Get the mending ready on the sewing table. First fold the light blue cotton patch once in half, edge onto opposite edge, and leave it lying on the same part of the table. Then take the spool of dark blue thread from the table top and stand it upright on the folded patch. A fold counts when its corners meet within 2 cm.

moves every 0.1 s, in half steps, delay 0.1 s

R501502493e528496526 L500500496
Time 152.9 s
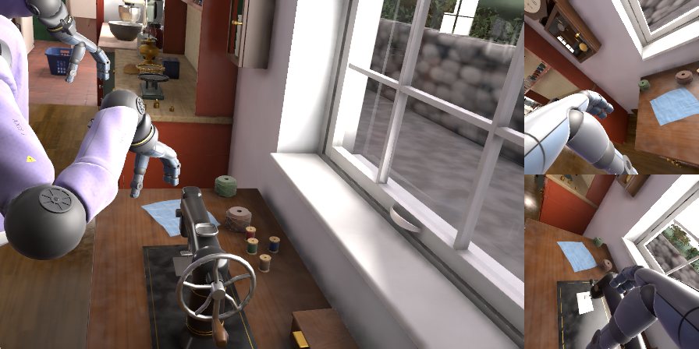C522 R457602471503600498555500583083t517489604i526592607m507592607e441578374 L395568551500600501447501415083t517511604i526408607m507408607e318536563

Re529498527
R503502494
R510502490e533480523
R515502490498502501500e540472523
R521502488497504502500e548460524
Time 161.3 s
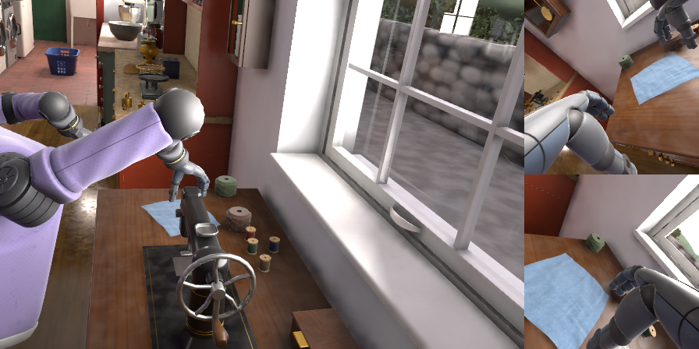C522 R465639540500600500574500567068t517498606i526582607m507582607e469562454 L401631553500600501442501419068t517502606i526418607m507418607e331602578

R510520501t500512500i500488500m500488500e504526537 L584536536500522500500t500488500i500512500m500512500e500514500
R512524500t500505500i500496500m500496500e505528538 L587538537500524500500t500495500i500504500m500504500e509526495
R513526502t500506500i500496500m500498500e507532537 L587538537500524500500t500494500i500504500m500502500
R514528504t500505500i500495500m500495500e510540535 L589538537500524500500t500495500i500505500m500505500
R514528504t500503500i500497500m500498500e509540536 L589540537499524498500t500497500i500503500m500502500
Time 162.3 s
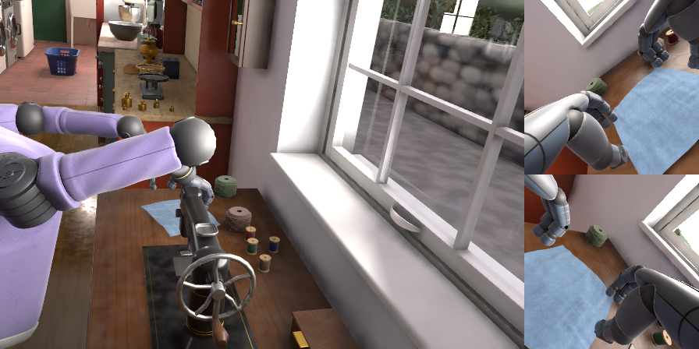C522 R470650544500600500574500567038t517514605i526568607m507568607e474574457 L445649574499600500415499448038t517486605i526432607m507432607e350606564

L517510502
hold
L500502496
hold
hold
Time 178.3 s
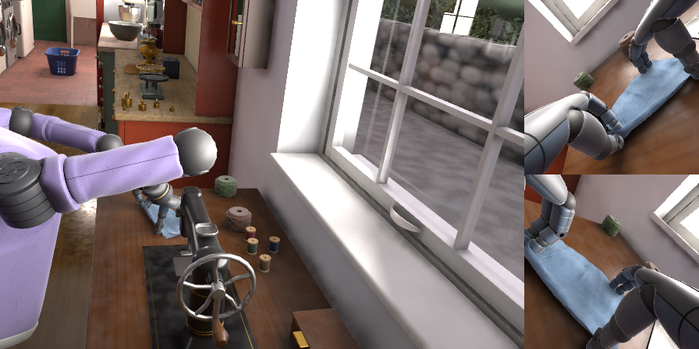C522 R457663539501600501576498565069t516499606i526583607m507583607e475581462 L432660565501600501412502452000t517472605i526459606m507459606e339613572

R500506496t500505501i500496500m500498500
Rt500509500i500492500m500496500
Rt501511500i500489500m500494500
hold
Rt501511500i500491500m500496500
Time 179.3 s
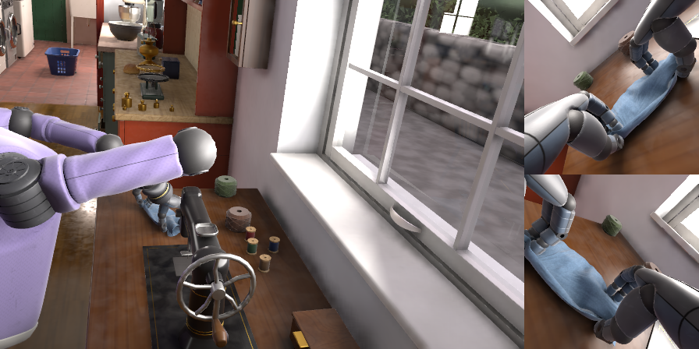C522 R457662539500600501576499565039t517515605i526569606m507569606e475581462 L432660565501600501412502452000t517472605i526459606m507459606e339613572

Rt500503500m500498500
Rt500501500
Rm500499500
hold
hold
R501494493t500501500i500498500m500499500
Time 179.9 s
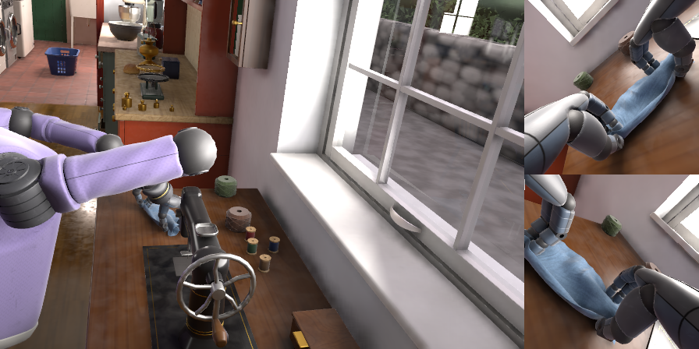C522 R457662539500600501576499565036t517516605i526567606m507567606e475581462 L432660565501600501412502452000t517472605i526459606m507459606e339613572

R498480492t500505500i500495500m500497500
R495466491t500508499i500493499m500496500
R489460488t500509499i500493499m500496500e492488511
R481466483t500497501i500500501m500500501
R479474479i500502501m500502501
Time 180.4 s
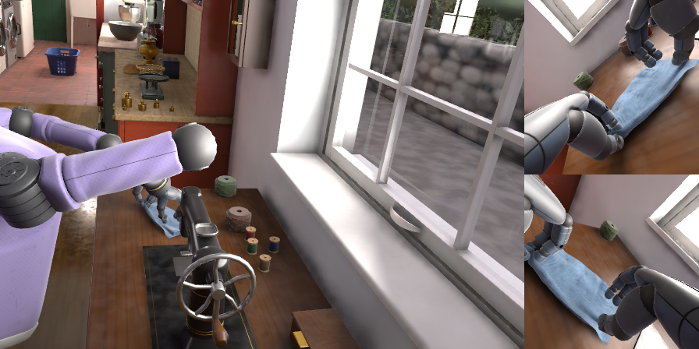C522 R454654536500600501576499565023t517523605i526562606m507562606e475577459 L432660565501600501412502452000t517472605i526459606m507459606e339613572

R479486479
R484494484t500497500
R491500489
hold
hold
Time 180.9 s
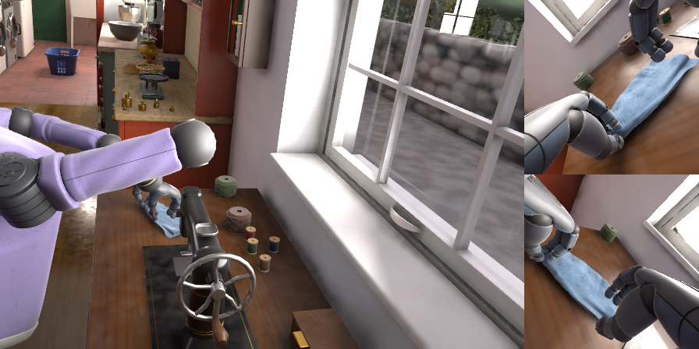C522 R451652534500600501576499565032t517517606i526564607m507564607e475576458 L432660565501600501412502452000t517472605i526459606m507459606e339613572

R507506496504502495500t500505500i500495500m500495500
R517510497507506492500t500505499i500497499m500498499
R528516496509508488500t500504500i500496500m500496500
R530520497511510487500t500503500i500498500m500499500
R522524495509508491500t500501500m500498500
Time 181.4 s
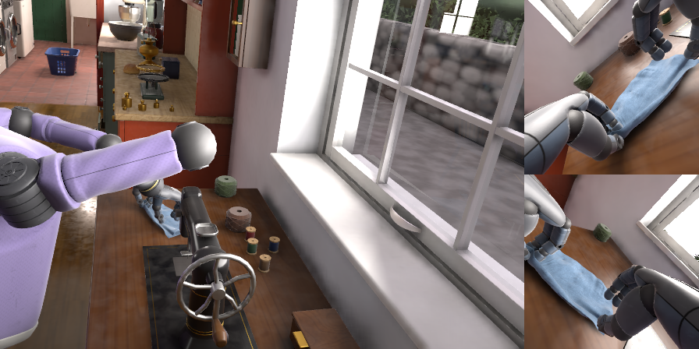C522 R455655534508599507579489561023t517521606i526560606m507560606e475578459 L432660565501600501412502452000t517472605i526459606m507459606e339613572

R513524495503504494500t500503500i500498500
R507524496t499500500i500499500
R503524496 L499500498
R503522496t500499500
R501518497
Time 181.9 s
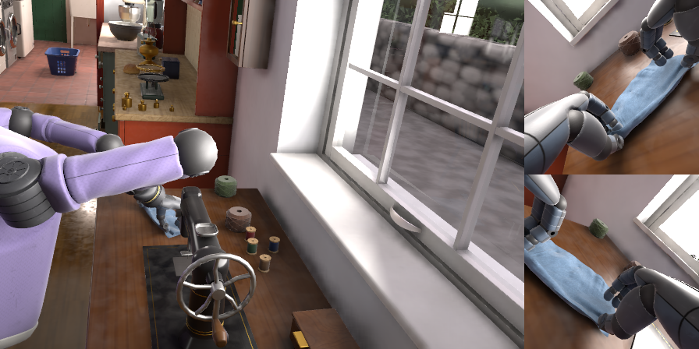C522 R457661534511599508579486559021t517522606i526559606m507559606e475582462 L432660565501600501412502452000t517472605i526459606m507459606e339613572

R501510497
hold
hold
R503506496495500507500t501499500 L500502496
R503508496492500511500
R503506496495500507500
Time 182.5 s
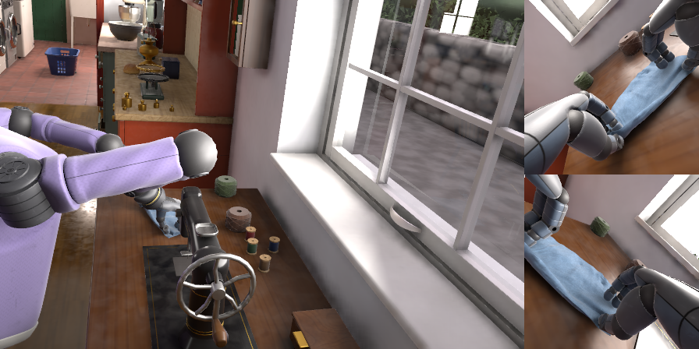C522 R457662534507600506580491559020t516523605i526559606m507559606e476582461 L432660565501600501412502452000t517472605i526459606m507459606e339613572

R503504496497500504500t501498501
hold
hold
Rt501504500i500495500m500495500
Rt501505500
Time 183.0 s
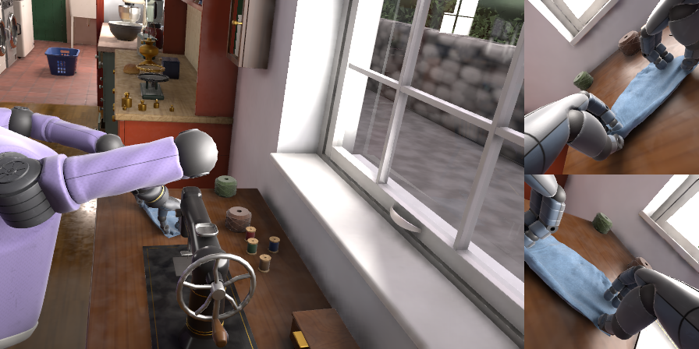C522 R457662534505600504580493560020t516523606i526558606m507558606e476582461 L432660565501600501412502452000t517472605i526459606m507459606e339613572

Ri500495500m500495500
Rt500504500i500495500m500495500
Rt500504500i500496500m500496500
Rt500504500
Rt500503499i500498499
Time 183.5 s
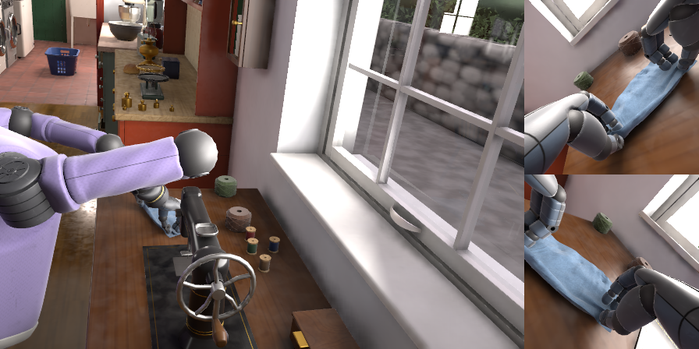C522 R457662534505600504580493560006t517529606i526550606m507550606e476582461 L432660565501600501412502452000t517472605i526459606m507459606e339613572

Rt501507498i500495498m500497499
Rt501509497i500493497m500496499
hold
R500502496
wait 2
R502498495 L496500493
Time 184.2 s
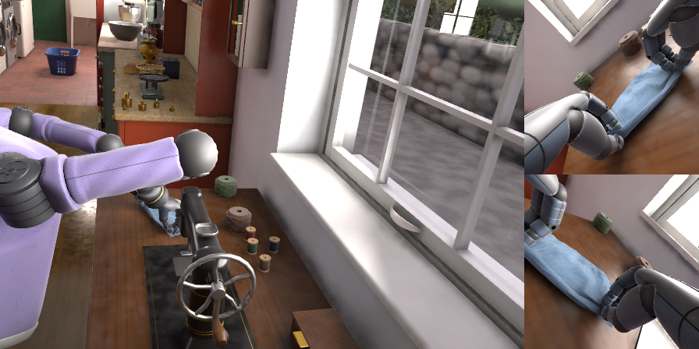C522 R457662534505600504580493560000t517535604i526547605m507547605e476582461 L432660565501600501412502452000t517472605i526459606m507459606e339613572

R502494495t500501500i500500499m500502501 L492500490t500502500i500495501m500495501
R501490497t500493501i500507501m500508501 L490498490t500507500i500486501m500485501
R501488497t500488501i500511501m500512501 L489498488t500510500i500480500m500481500
R503486496t500488501i500510501 L489498488i500484500
R503482496 L491496489t500506500m500491499
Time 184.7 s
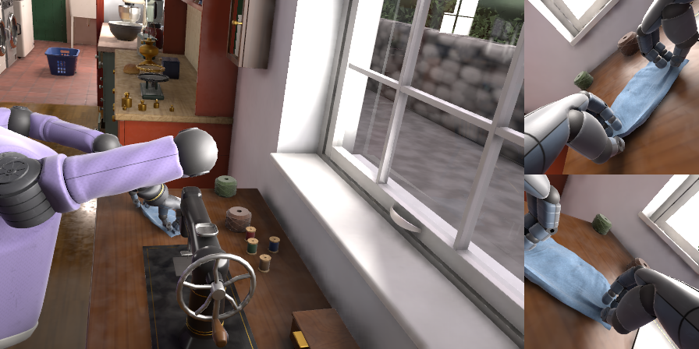C522 R457660534505600504580493560012t517527605i526555606m507555606e476580460 L430660564502600501412502452020t517479605i526443607m507443607e337613574

R503470496 L493490492i500496500m500496500
R507460496 L497482495
R519458494498500501500 L497472495
R531462494497500504500 L497464495
R543466495497500504500 L493460499
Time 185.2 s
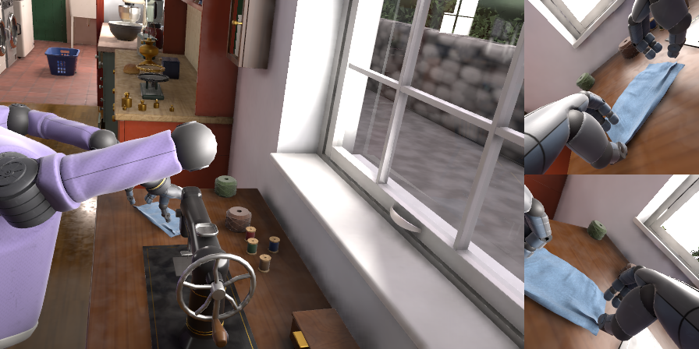C522 R460651534505600503580494560021t517522605i526559606m507559606e475575454 L428655563502600501412502452030t517483605i526437607m507437607e336610574

R549472493497500504500 L488462502
R549474493496500505500 L481464506
R546476493496500505500 L479466512e470486516
R535482492 L483476510e472490516
R524490494499500503500 L487486505
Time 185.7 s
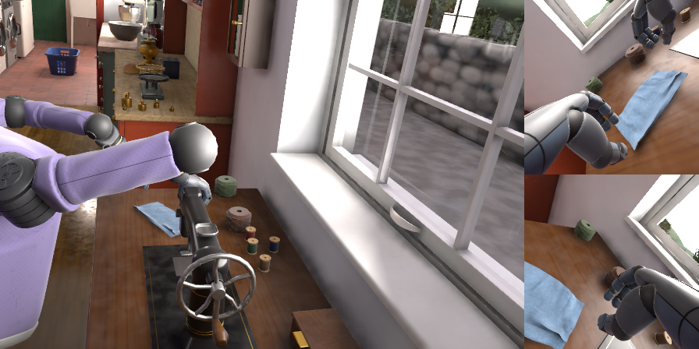C522 R472643533501600500580499560021t517522605i526559606m507559606e476574445 L424645565502600501412502452030t517483605i526437607m507437607e332604577

R511496496 L494494501
hold
L500500496
R502502495
hold
hold
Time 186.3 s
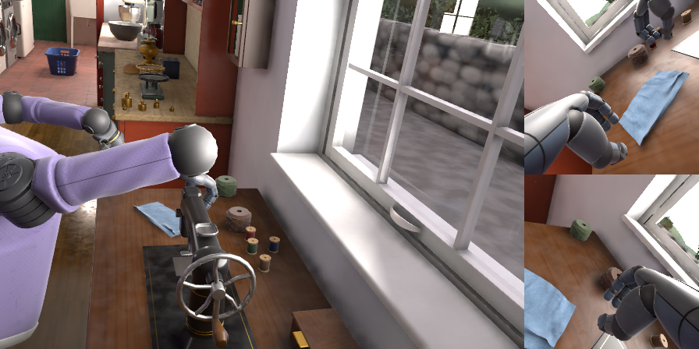C522 R474642533500600500580500560021t517522605i526559606m507559606e476574444 L423643566502600501412502452030t517483605i526437607m507437607e331604578

R492508493 L501506493500498500500
R480514493500498500500 L500512488500494500500
R463526491500494500500 L500524479501488502500
R448534488500492500500 L500534470499484503500
R439538486500490500500 L500540468498482501500
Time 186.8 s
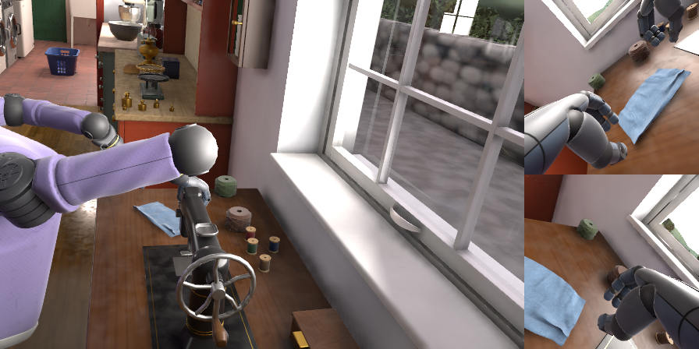C522 R466647532500600500578500563021t517522605i526559606m507559606e476575447 L423648563501600501416501446030t517483605i526437607m507437607e333606576

R440540487500490500500 L501542472498484501500
R452542488500492500500e497520557 L500542479499490503500
R466544489 L499538487501494502500
R484540493500498500500 L500528491
R494530494 L499520494
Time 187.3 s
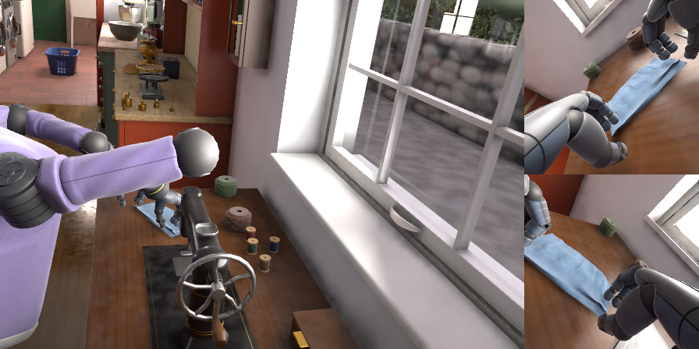C522 R455658530500600500574500567021t517522605i526559606m507559606e477579454 L423658558500600500421500438030t517483605i526437607m507437607e336612574

R495520491 L496516493
R493514488 L493514492
R493510488 L493512492
R494508490 L496510493
R498506492 L497508495e490504506
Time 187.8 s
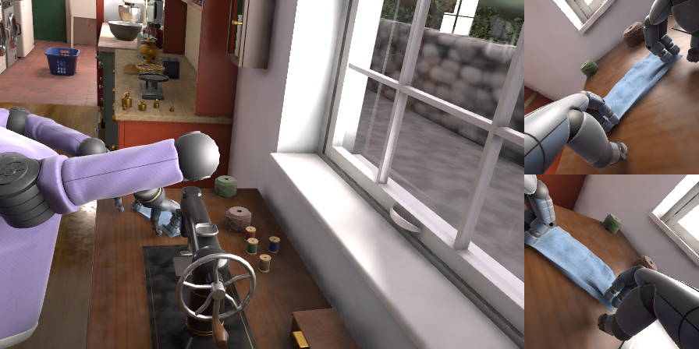C522 R453661529500600500574500567021t517522605i526559606m507559606e477581455 L421661557500600500421500438030t517483605i526437607m507437607e335614574

R501506493 L499508494
hold
L500504496
R501502497
hold
R501498497t500493500i500506500m500506500 L500502496
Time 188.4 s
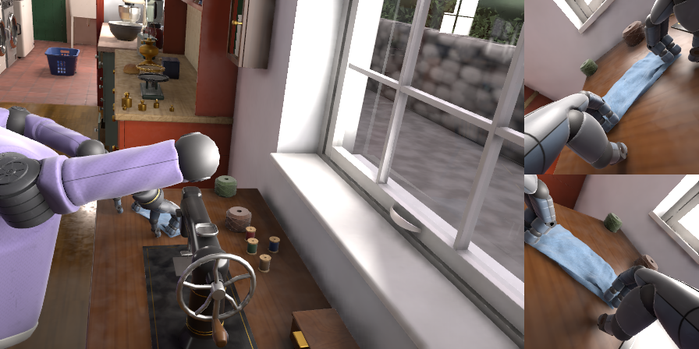C522 R452662528500600500574500567021t517522605i526559606m507559606e477581455 L421662557500600500421500438030t517483605i526437607m507437607e335614574

R500486496t500489500i500511500m500511500 L500492496
R503470496 L498480497
R514450504 L494458501
R528436514500496500500 L486444508
R554440518500488500500 L475440516
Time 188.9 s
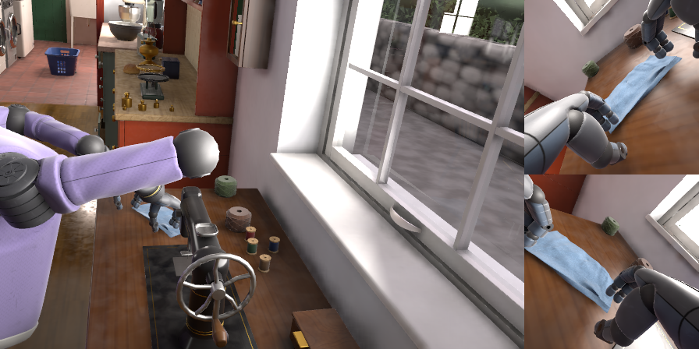C522 R454654529500600500574500568042t517512605i526569606m507569606e476576451 L420656558500600500421500438030t517483605i526437607m507437607e334610576

R579454515502482499500 L460442522
R593468508502480499500 L447452525e434478530
R599476498500478500500 L438462528e423482531
R600484486500480500500 L432468531e420488528
R601494476500484500500 L434470530
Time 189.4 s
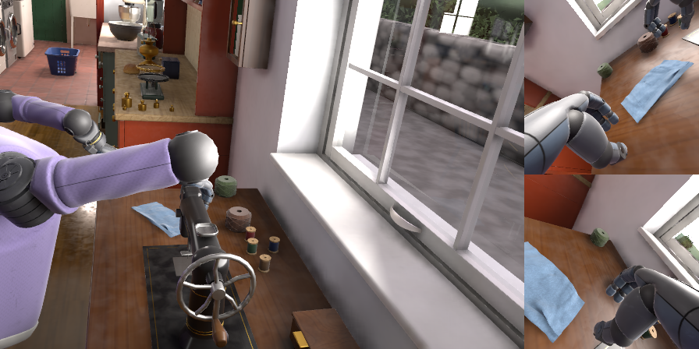C522 R476643532500600500561500579043t517511605i526570606m507570606e478578436 L407642565500600500421500438030t517483605i526437607m507437607e319602583

R600498470502486499500 L436468529
R599502468502488499500 L439472527
R599510468499492498500 L456480520
R598516471499496498500 L472488511
R597522476 L488494502
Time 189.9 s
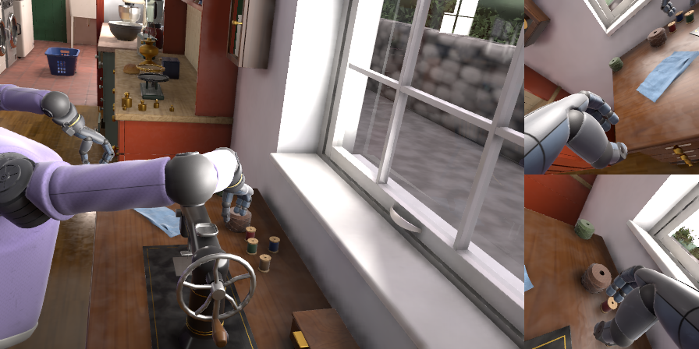C522 R506644525500600500553500585043t517511605i526570606m507570606e479583429 L391635573500600500421500438030t517483605i526437607m507437607e304600586

R586526482500502500500
R564522487
R541516491501504497500
R519508494
hold
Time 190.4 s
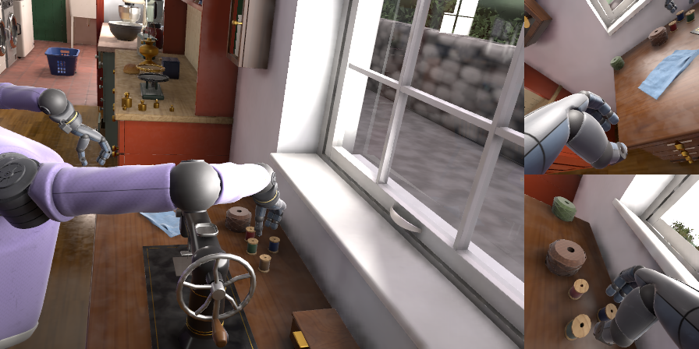C522 R520649523500600500554500584043t517511605i526570606m507570606e480586432 L391635573500600500421500438030t517483605i526437607m507437607e303600586

hold
hold
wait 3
R498500497
hold
hold
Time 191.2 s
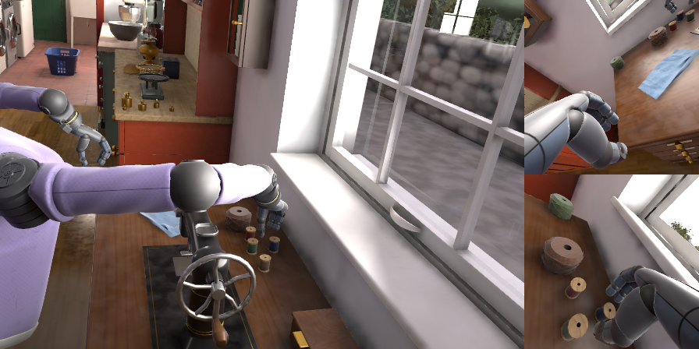C522 R520649523500600500554499584043t517511605i526570606m507570606e480586432 L391635573500600500421500438030t517483605i526437607m507437607e304600586

hold
R510506497
R520512498
R524520503
R524526503
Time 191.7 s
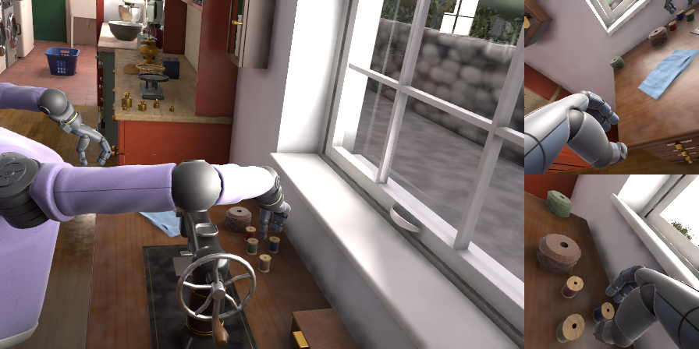C522 R524651524500600500554500584043t517511605i526570606m507570606e480587435 L391635573500600500421500438030t517483605i526437607m507437607e304600586

R516532500
R506532499500500500500
R502528495
R500524496
R500514496
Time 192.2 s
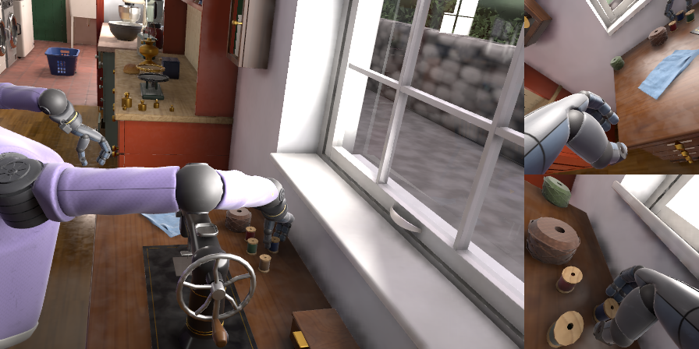C522 R526658524500600500554500584043t517511605i526570606m507570606e481590439 L391635573500600500421500438030t517483605i526437607m507437607e304600586

R500506496
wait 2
Rt500506500i500495500m500495500
hold
Ri500495500m500495500
Rt500504500i500495500m500495500
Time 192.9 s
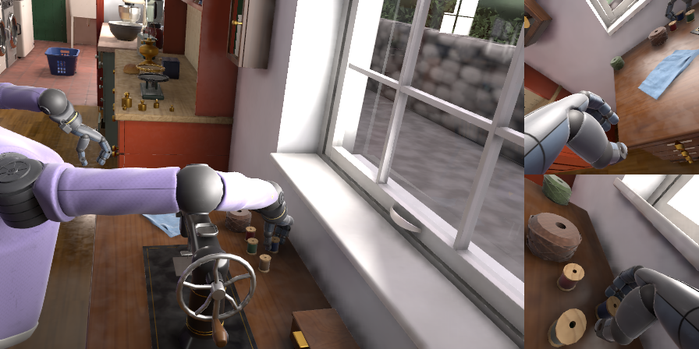C522 R526659524500600500554500584034t517516605i526565607m507565607e481591439 L391635573500600500421500438030t517483605i526437607m507437607e303600586

Ri500495500m500495500
Rt500503500i500495500m500495500
Rt500503500i500495500m500495500
Rt500503500i500495500m500495500
Rt499503500i500495500m500495500
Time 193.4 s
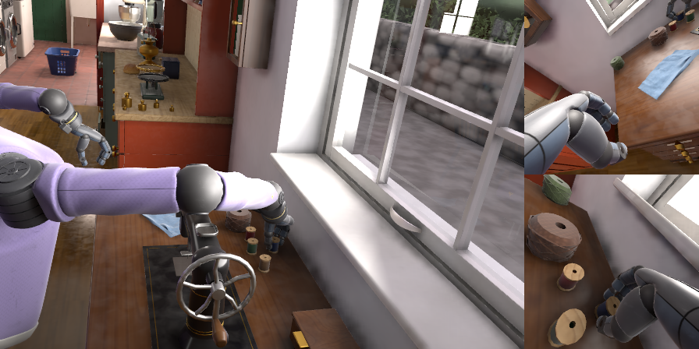C522 R526659524500600500554500584023t517519605i526558607m507558607e481591439 L391635573500600500421500438030t517483605i526437607m507437607e304600586

Rt499498500i500495500m500501500
Ri500494500
Rt500499500
hold
Ri500494499
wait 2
